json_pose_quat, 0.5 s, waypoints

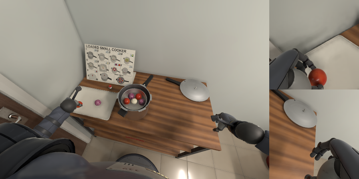R 437 -361 132, -1 0 -100, 96 -27 -1, 42, tips 14 18 124, 24 75 126, 7 76 125, -10 40 66, -21 39 59. L 377 504 67, 34 -4 -94, -12 -99 0, 23, tips 15 -20 124, 15 -71 125, 6 -45 63, -10 -42 56, -22 -42 51. Base. Camera 122 20 726, 58 16 -80, 26 -96 0
{"right": {"position": [0.437, -0.361, 0.132], "rotation": [0.001, -0.795, -0.606, 0.005], "gripper": 0.042, "thumb": [0.014, 0.018, 0.124], "index": [0.024, 0.075, 0.126], "middle": [0.007, 0.076, 0.125], "ring": [-0.010, 0.040, 0.066], "little": [-0.021, 0.039, 0.059]}, "left": {"position": [0.377, 0.504, 0.067], "rotation": [0.012, 0.983, -0.058, 0.173], "gripper": 0.023, "thumb": [0.015, -0.020, 0.124], "index": [0.015, -0.071, 0.125], "middle": [0.006, -0.045, 0.063], "ring": [-0.010, -0.042, 0.056], "little": [-0.022, -0.042, 0.051]}, "base": [0.000, 0.000, 0.000]}

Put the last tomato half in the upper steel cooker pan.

{"right": {"thumb": [0.015, 0.018, 0.124], "index": [0.024, 0.075, 0.125], "middle": [0.007, 0.075, 0.125]}, "left": {"position": [0.389, 0.442, 0.095], "rotation": [0.041, 0.957, -0.235, 0.168], "gripper": 0.007, "thumb": [0.015, -0.031, 0.122], "index": [0.016, -0.060, 0.123], "middle": [0.006, -0.044, 0.063], "ring": [-0.011, -0.042, 0.056], "little": [-0.021, -0.041, 0.052]}}
